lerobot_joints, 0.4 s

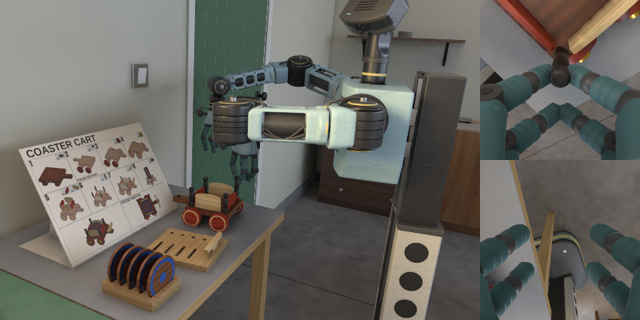R joints 110 35 -120 78 -71 76 -37, 561 -224 158, 1 -1 -100, -30 -95 0, 47, tips 19 -32 131, 19 32 131, -19 31 131, -19 -31 131. L joints 88 16 -92 102 -93 88 40, 394 -19 126, 0 1 -100, 69 -72 0, 5, tips 19 11 130, 19 -11 131, -19 -5 128, -19 5 128. Torso joints 684. Base. Camera 91 1117 533, 26 -92 -28, -96 -28 5
{"right_j1.pos": 110.0, "right_j2.pos": 35.5, "right_j3.pos": -119.7, "right_j4.pos": 77.9, "right_j5.pos": -70.7, "right_j6.pos": 76.4, "right_j7.pos": -36.6, "right_grip.pos": 42, "right_thumb_x.pos": 18.5, "right_thumb_y.pos": -31.6, "right_thumb_z.pos": 131.3, "right_index_x.pos": 18.6, "right_index_y.pos": 31.6, "right_index_z.pos": 131.4, "right_middle_x.pos": -18.6, "right_middle_y.pos": 31.0, "right_middle_z.pos": 130.8, "right_ring_x.pos": -18.6, "right_ring_y.pos": -31.5, "right_ring_z.pos": 131.2, "left_j1.pos": 87.8, "left_j2.pos": 15.5, "left_j3.pos": -92.3, "left_j4.pos": 101.5, "left_j5.pos": -92.8, "left_j6.pos": 87.9, "left_j7.pos": 40.0, "left_grip.pos": 5, "left_thumb_x.pos": 18.7, "left_thumb_y.pos": 10.9, "left_thumb_z.pos": 130.1, "left_index_x.pos": 18.6, "left_index_y.pos": -10.7, "left_index_z.pos": 130.9, "left_middle_x.pos": -18.6, "left_middle_y.pos": -4.6, "left_middle_z.pos": 128.1, "left_ring_x.pos": -18.6, "left_ring_y.pos": 5.4, "left_ring_z.pos": 128.2, "t1.pos": 684.1, "forward.pos": 0.0, "left.pos": 0.0, "turn_left.pos": 0.0}

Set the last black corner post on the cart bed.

{"right_j1.pos": 110.0, "right_j2.pos": 35.4, "right_j3.pos": -119.7, "right_j4.pos": 77.9, "right_j5.pos": -70.7, "right_j6.pos": 76.4, "right_j7.pos": -36.6, "right_grip.pos": 42, "right_thumb_x.pos": 18.5, "right_thumb_y.pos": -31.5, "right_thumb_z.pos": 131.4, "right_index_x.pos": 18.6, "right_index_y.pos": 31.5, "right_index_z.pos": 131.5, "right_middle_x.pos": -18.6, "right_middle_y.pos": 30.8, "right_middle_z.pos": 130.9, "right_ring_x.pos": -18.6, "right_ring_y.pos": -31.4, "right_ring_z.pos": 131.2, "left_j1.pos": 87.7, "left_j2.pos": 15.9, "left_j3.pos": -92.3, "left_j4.pos": 101.9, "left_j5.pos": -93.0, "left_j6.pos": 87.7, "left_j7.pos": 40.1, "left_grip.pos": 0, "left_thumb_x.pos": 18.7, "left_thumb_y.pos": -9.1, "left_thumb_z.pos": 120.0, "left_index_x.pos": 18.6, "left_index_y.pos": 21.1, "left_index_z.pos": 110.9, "left_middle_x.pos": -18.6, "left_middle_y.pos": 18.4, "left_middle_z.pos": 113.1, "left_ring_x.pos": -18.6, "left_ring_y.pos": -17.6, "left_ring_z.pos": 113.2, "t1.pos": 684.1, "forward.pos": 0.0, "left.pos": -0.1, "turn_left.pos": 0.0}
